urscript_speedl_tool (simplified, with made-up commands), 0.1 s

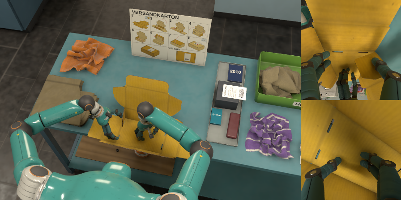R -81 1467 738, 0 100 0, -94 0 -34, 46, tips 0 -32 146, 12 31 147, -12 30 147. L -230 1445 772, 47 88 -5, 23 -7 97, 102, tips 0 61 146, 12 -58 147, -12 -58 147. Base. Camera 2287, -4 84 54, 100 5 0

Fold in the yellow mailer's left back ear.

right: speedl(in_tool([0.000, 0.000, 0.000, 0.00, 0.00, 0.00]), a=5)
right: rq_move(148)
right: set_thumb([0.000, 0.000, 0.000])
right: set_index([0.000, 0.000, 0.000])
right: set_middle([0.000, 0.000, 0.000])
left: speedl(in_tool([0.016, -0.007, -0.022, 0.04, 0.07, -0.26]), a=5)
left: rq_move(51)
left: set_thumb([0.000, -0.002, -0.012])
left: set_index([0.000, 0.000, 0.000])
left: set_middle([0.000, 0.000, 0.000])
set_base([0.000, 0.000, 0.00])
